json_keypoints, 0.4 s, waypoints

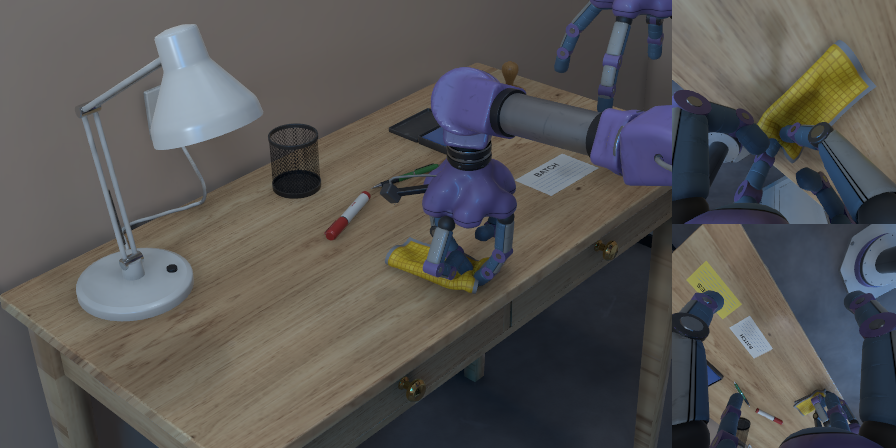R 709 -204 211, 0 0 -100, -19 98 0, 195, tips 0 -110 179, 109 0 179, 0 109 179, -109 0 179. L 752 134 22, 2 -5 -100, 100 9 1, 4, tips 0 6 176, 34 0 132, 1 -18 182, -34 0 132. Camera -47 1212 917, 60 -61 -52, -73 -68 -5
{"right": {"points": [708.5, -203.7, 331.3, 729.0, -309.5, 211.3, 688.0, -98.0, 211.3], "thumb": [0.0, -109.6, 178.9], "index": [109.4, 0.0, 179.0], "middle": [0.0, 109.4, 179.0], "ring": [-109.4, 0.0, 179.0]}, "left": {"points": [750.1, 139.8, 141.3, 764.0, 134.6, 21.7, 740.3, 132.5, 21.4], "thumb": [0.0, 5.8, 176.2], "index": [34.1, -0.3, 132.1], "middle": [0.8, -17.6, 181.6], "ring": [-34.3, 0.0, 132.1]}}

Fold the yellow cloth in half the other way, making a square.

{"right": {"points": [708.6, -203.8, 331.2, 729.0, -309.5, 211.2, 688.1, -98.0, 211.2]}, "left": {"points": [751.1, 140.5, 144.2, 764.4, 135.2, 24.6, 744.5, 133.5, 24.2], "thumb": [0.0, 3.2, 174.7], "index": [34.2, -0.3, 132.0], "middle": [0.9, -4.3, 174.4], "ring": [-34.2, 0.0, 132.5]}}
